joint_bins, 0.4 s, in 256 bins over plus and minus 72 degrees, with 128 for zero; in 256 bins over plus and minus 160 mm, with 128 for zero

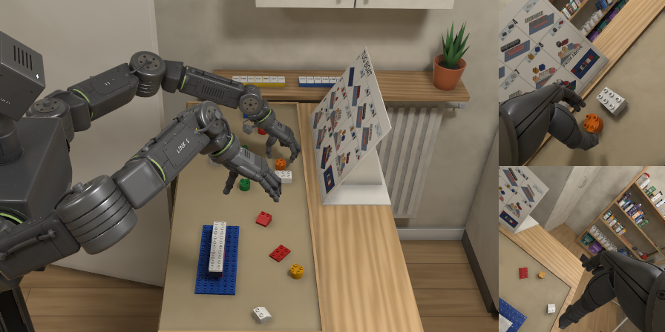R joints 131 19 -110 95 92 -71 75, 537 -9 331, 0 0 -100, 100 0 0, 81, tips 13 -10 103, 18 89 104, 3 90 105, -11 90 102, -24 88 86. L joints 89 59 -111 61 110 -35 -15, 625 458 49, 0 0 -100, -99 16 0, 50, tips 13 -8 104, 20 -71 106, 5 -71 105, -8 -34 56, -18 -33 50. Torso joints 723. Base. Camera 529 -952 1172, 0 77 -64, 100 1 1

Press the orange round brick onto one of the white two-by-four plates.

128 128 128 128 128 128 128 255 128 128 128 128 128 128 128 128 128 128 128 128 128 128 128 123 125 128 123 133 132 124 125 128 123 128 128 131 128 128 132 128 128 128 128 128 128 128 128 128 128 128
